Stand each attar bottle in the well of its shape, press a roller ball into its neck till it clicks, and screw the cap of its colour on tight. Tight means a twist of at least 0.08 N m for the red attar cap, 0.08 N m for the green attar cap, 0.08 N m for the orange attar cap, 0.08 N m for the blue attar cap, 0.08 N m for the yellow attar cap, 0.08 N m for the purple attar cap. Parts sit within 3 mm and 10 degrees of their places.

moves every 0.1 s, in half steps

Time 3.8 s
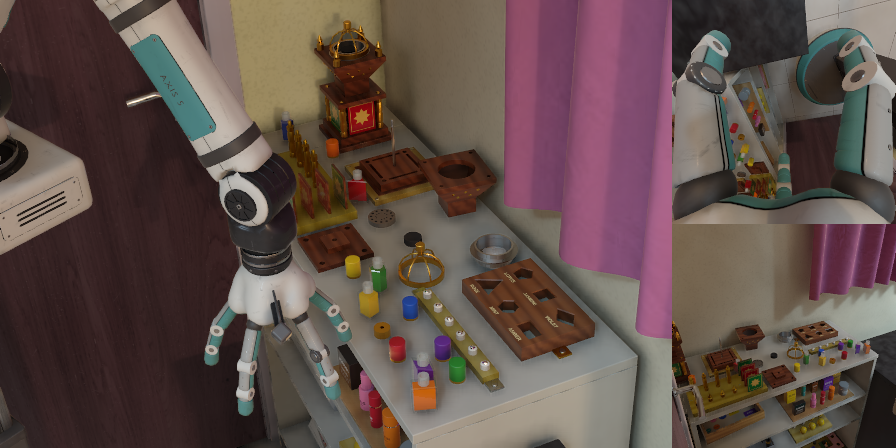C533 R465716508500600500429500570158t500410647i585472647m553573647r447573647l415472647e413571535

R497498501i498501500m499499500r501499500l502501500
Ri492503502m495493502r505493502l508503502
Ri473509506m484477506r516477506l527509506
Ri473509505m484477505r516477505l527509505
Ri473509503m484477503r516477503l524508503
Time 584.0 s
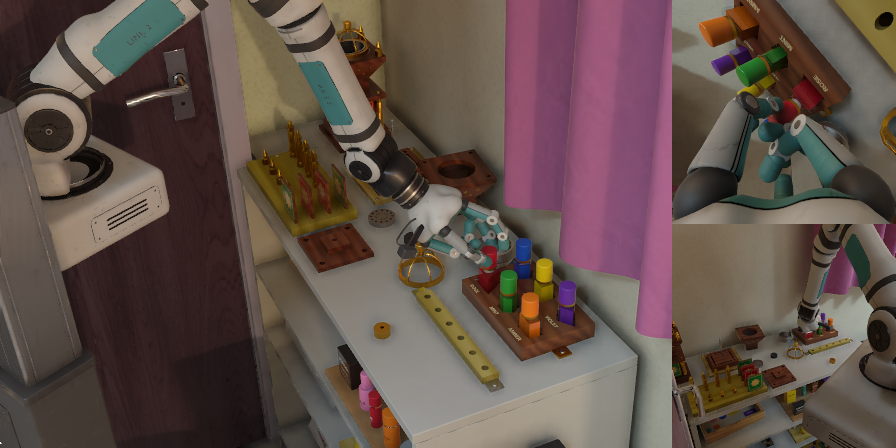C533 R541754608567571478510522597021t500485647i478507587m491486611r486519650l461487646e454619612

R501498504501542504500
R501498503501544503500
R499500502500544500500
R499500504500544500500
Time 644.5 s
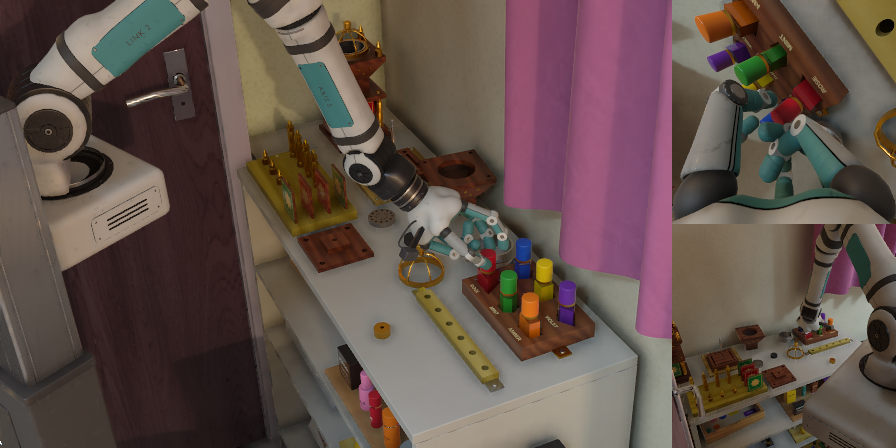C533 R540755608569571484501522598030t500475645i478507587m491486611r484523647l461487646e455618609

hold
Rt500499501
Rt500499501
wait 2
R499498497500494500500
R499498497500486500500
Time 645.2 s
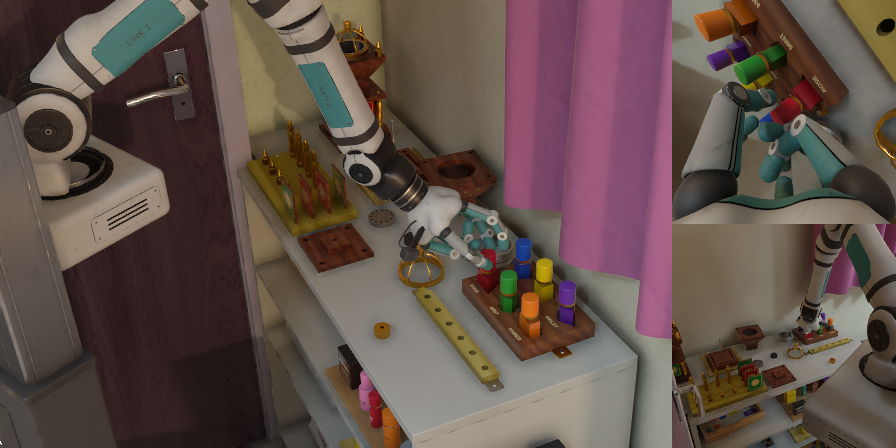C533 R540755608569571485499522597030t500474647i478507587m491486611r485522647l461487646e455618609

R499496496502478501500
R499496496502472501500
R499498496500474500500
R499498497501482498500
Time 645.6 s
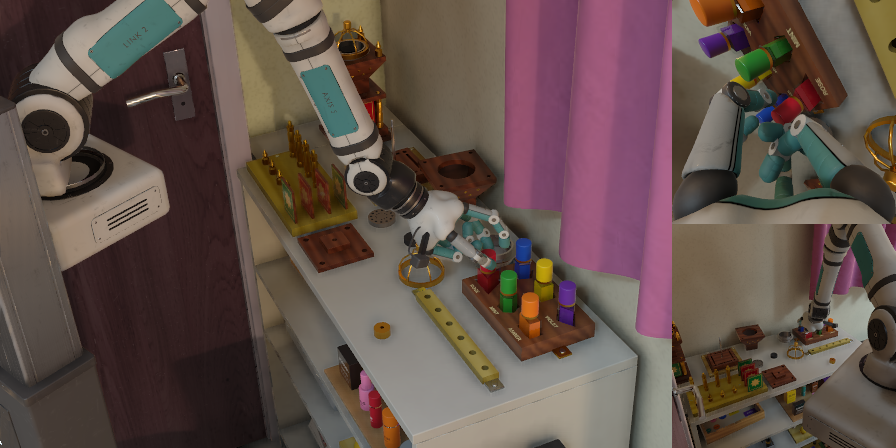C533 R541754607570571497481522596030t500474647i478507587m491486611r485522647l461487646e455617604

R498498499
R498498499500498500500
R498498499
hold
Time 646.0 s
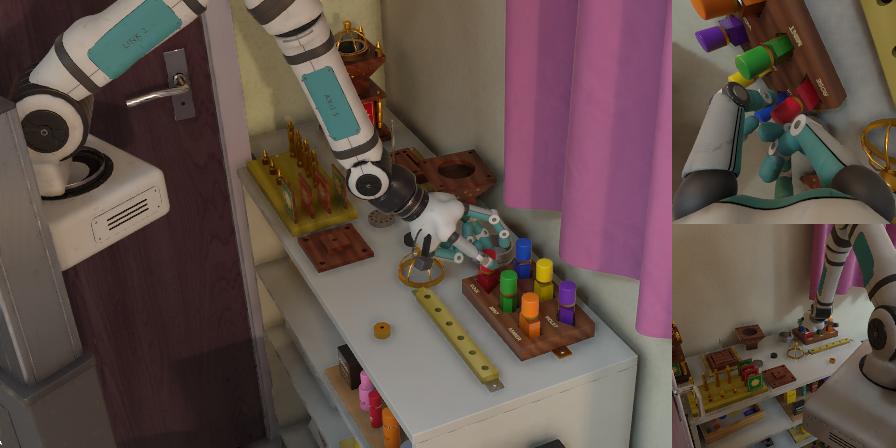C533 R541754607571571500478522595030t500474647i478507587m491486611r485522647l461487646e455617603

Rt500510500r506492500
hold
hold
Rt500505499r504493498
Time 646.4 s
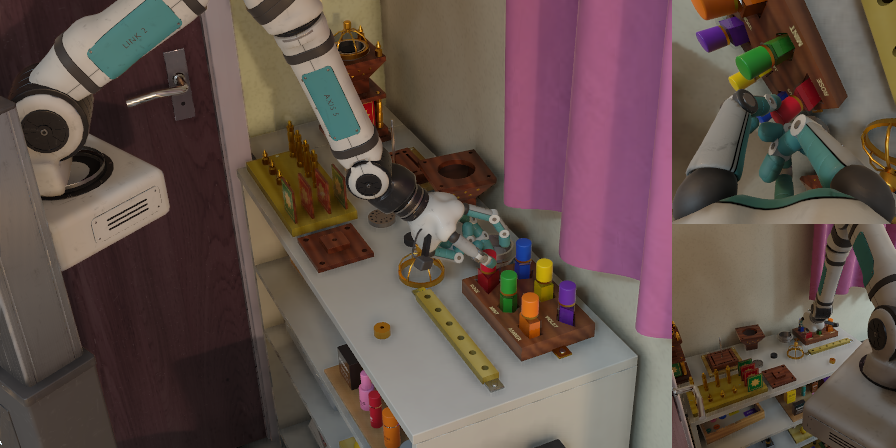C533 R541754607571571500478522595021t500481648i478507587m491486611r488517648l461487646e455617603

Rt500507498r506490496
Rt500510497r508486494
Rt500512495r508485492
Rt500514493r509482490
Rt500515490
hold
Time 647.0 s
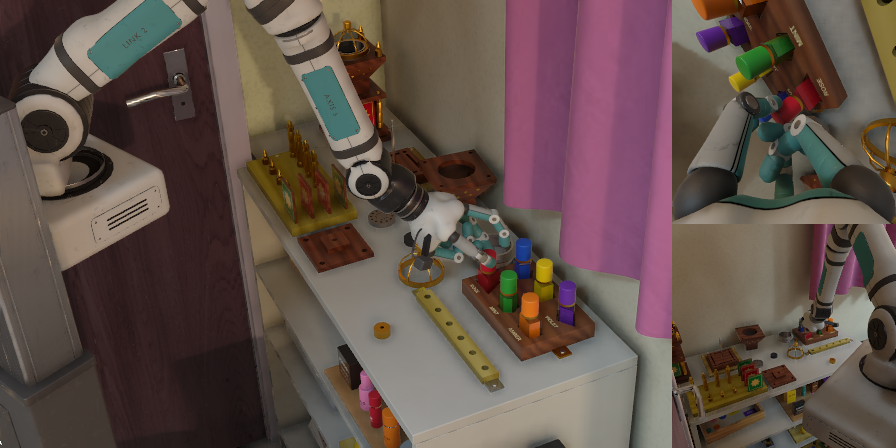C533 R541754607571571500478522595020t500483648i478507587m491486611r489517649l461487646e455617603

hold
hold
hold
R498498499500506500500
R497498501500514500500
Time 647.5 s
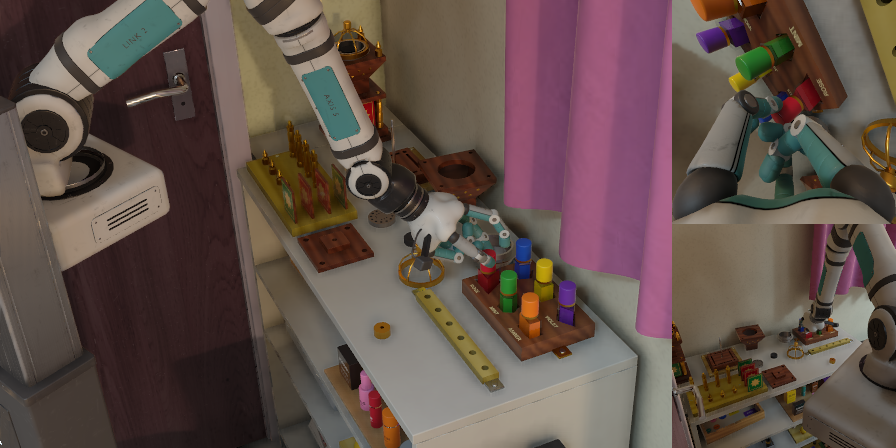C533 R541754607571571499479522595020t500483647i478507587m491486611r489517649l461487646e455617603

R497498503500526500500
R496498505500536500500
R496500505500538500500
R496500505500538500500
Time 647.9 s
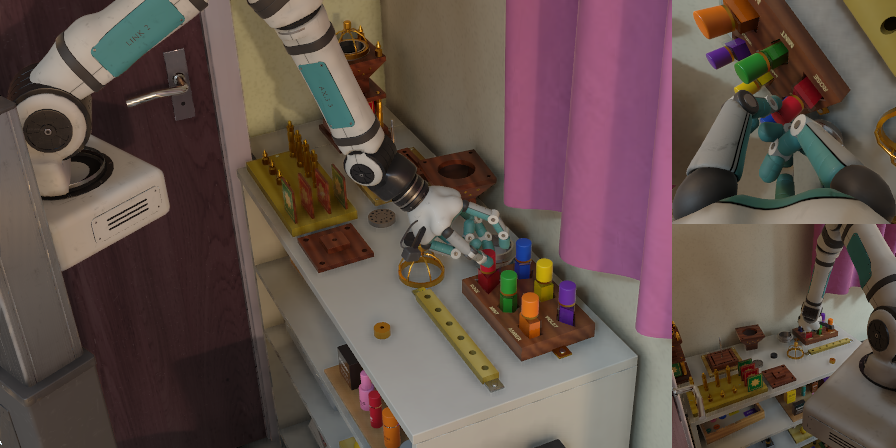C533 R541754608569571484502521598019t500482647i478507587m491486611r492517648l461487646e454618610

R497500503500530500500
R496500501497522501500
R496500499
R496500499500504500500
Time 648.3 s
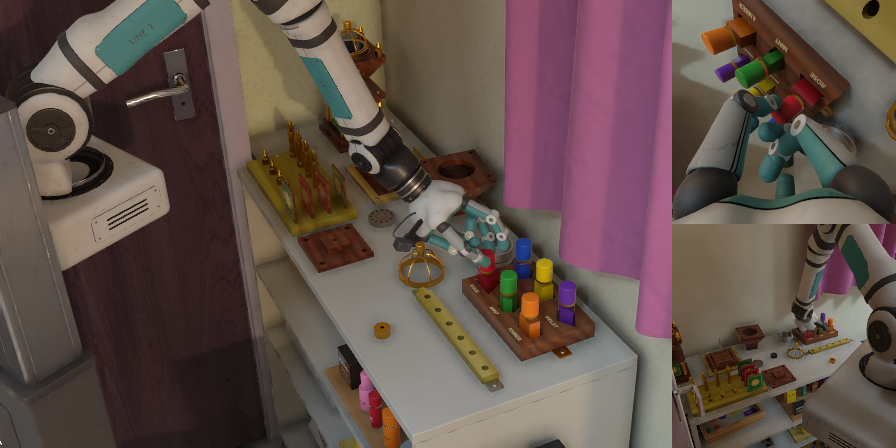C533 R541754608565571472517522596019t500482647i478507587m491486611r493517647l461487646e454619614

hold
R496500499500502500500
hold
hold
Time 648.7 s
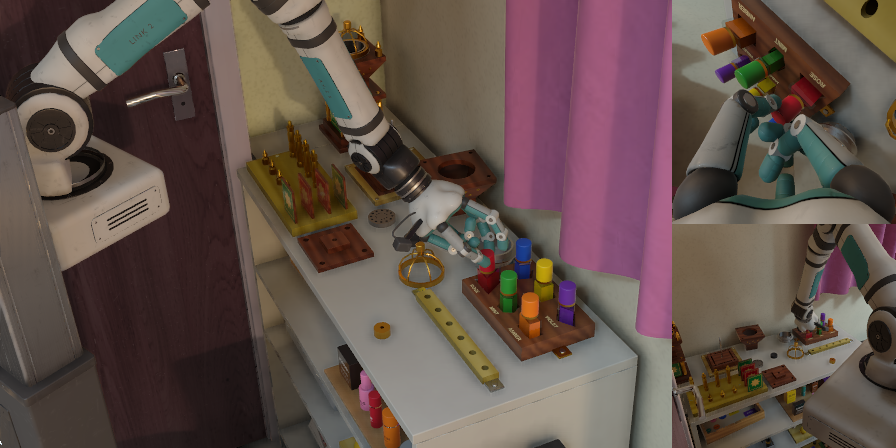C533 R541754609565571472518521596019t500481647i478507587m491486611r493516647l461487646e454619614

Rt500491500r494508500
Rt500488497r495507500
Rt500488496r495508499
Rt500490498r495507500
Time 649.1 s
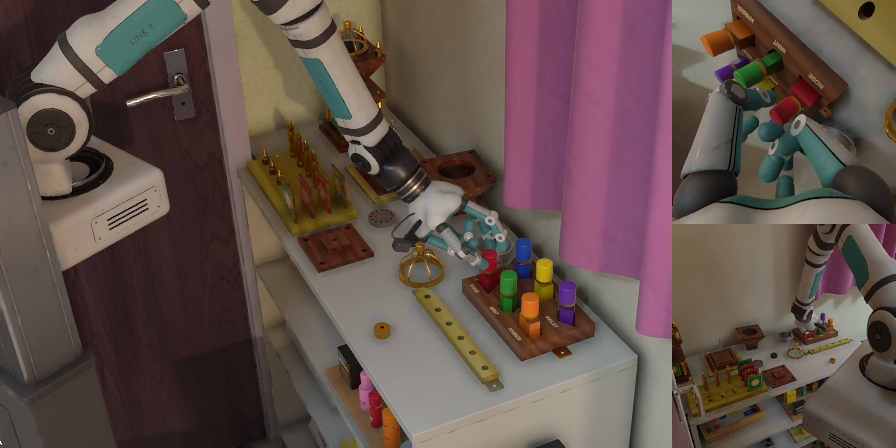C533 R540755608565571472518522596031t500471645i478507587m491486611r489522647l461487646e454620614

Rt500499501r496501500
Rt500504503r497499501
Rt500506502r499497500
hold
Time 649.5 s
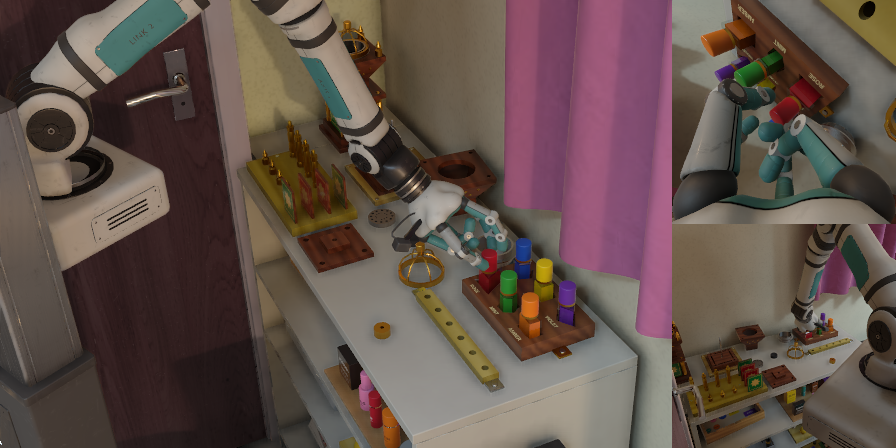C533 R540754608565571472518522596032t500471647i478507587m491486611r485523647l461487646e454620614

Rr500498500
hold
hold
R499498497500488500500
R499498496500476500500
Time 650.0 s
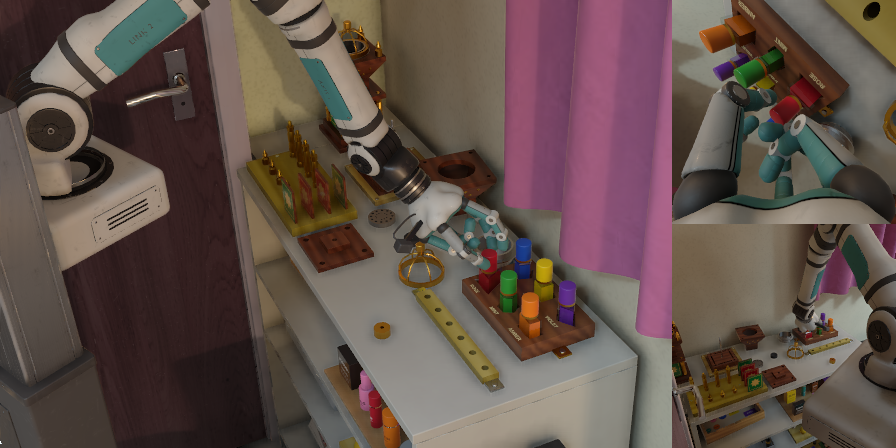C533 R541754608566571476512522597030t500473647i478507587m491486611r485521647l461487646e454619613

R499498491502468501500
R499498491501462503500
R498498493501460504500
R500498494501460503500
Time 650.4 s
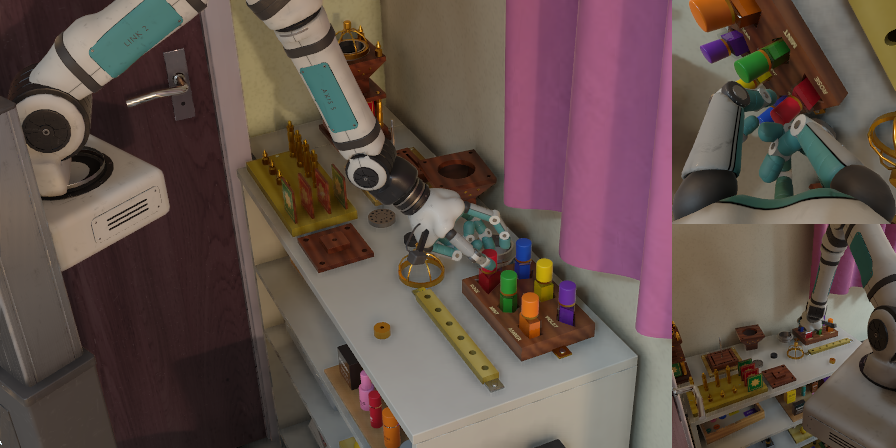C533 R541754608569572495485521597030t500473647i478507587m491486611r485521647l461487646e454617606

R498498493499460502500
R497498495499464502500
R499498496499470502500
R499498497500480500500
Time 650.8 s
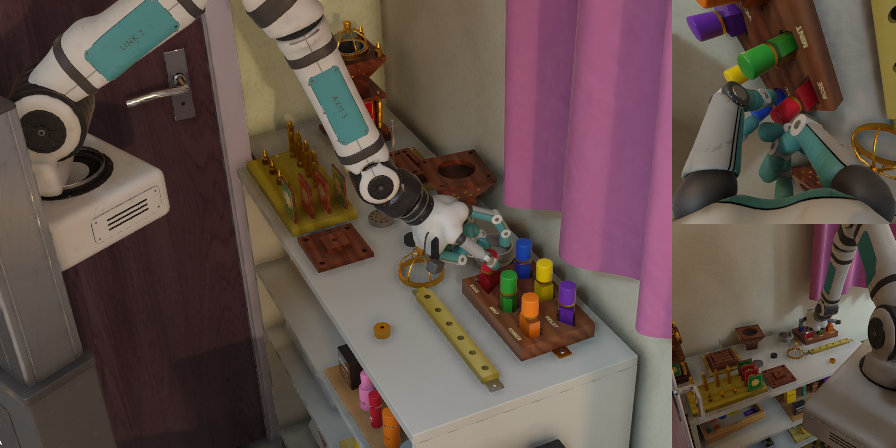C533 R541754607567573511462521590030t500473647i478507587m491486611r485521647l461487646e455617599

hold
hold
hold
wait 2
Rt500511500r505492500
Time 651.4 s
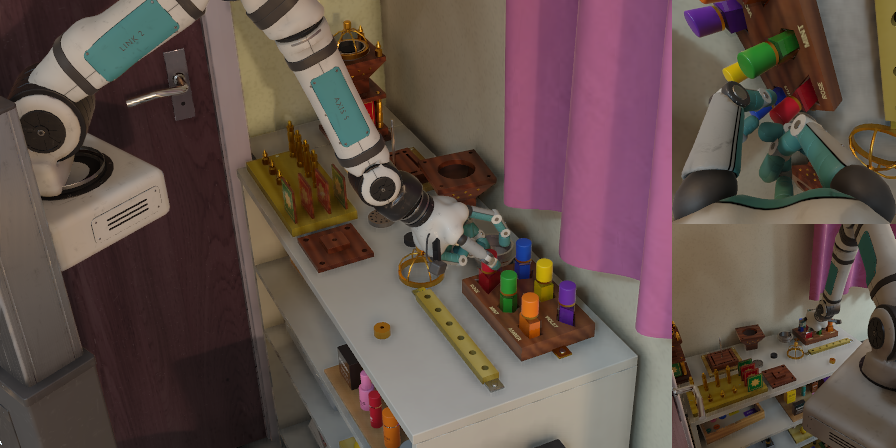C533 R541754607567573512461521589030t500473647i478507587m491486611r485521647l461487646e455617598

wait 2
Rt500505499r504494498
Rt500507498r507490496
Rt500509496r508488495
Rt500511494r508486494
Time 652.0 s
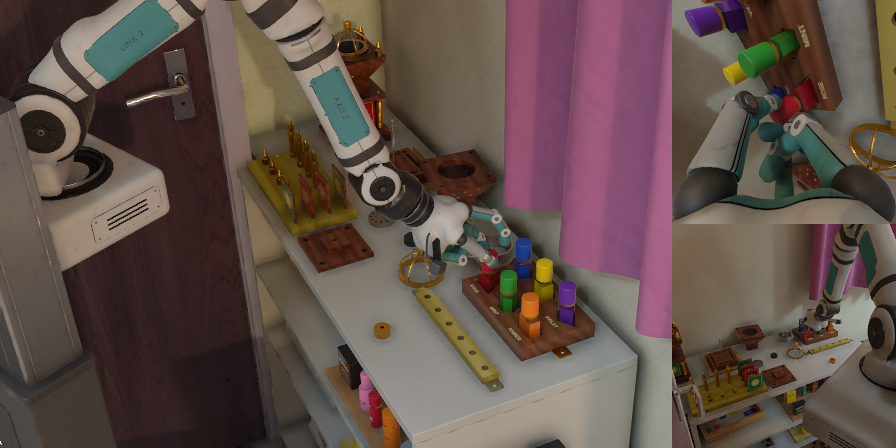C533 R541754607567573512461521589021t500482648i478507587m491486611r489517649l461487646e455617598

Rt500513492r509484491
Rt500514491r509482489
hold
hold
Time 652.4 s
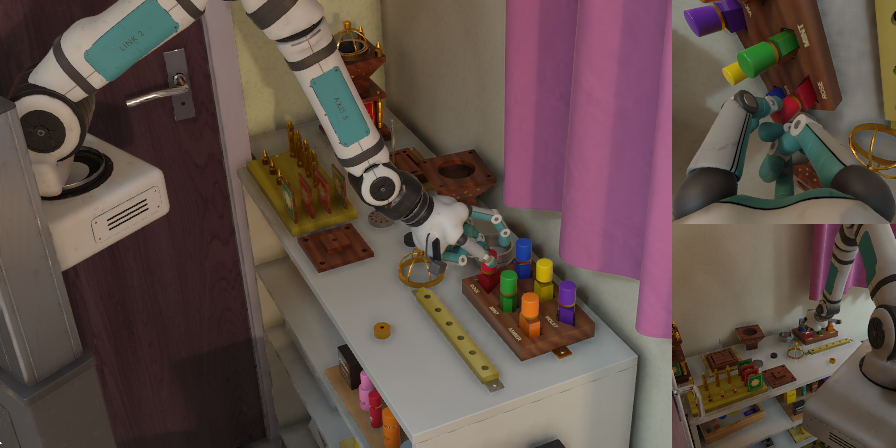C533 R541754607567573512461521589020t500483646i478507587m491486611r490517649l461487646e455617598

hold
R500498500500508500500
R499498502500516500500
R497498503500526500500
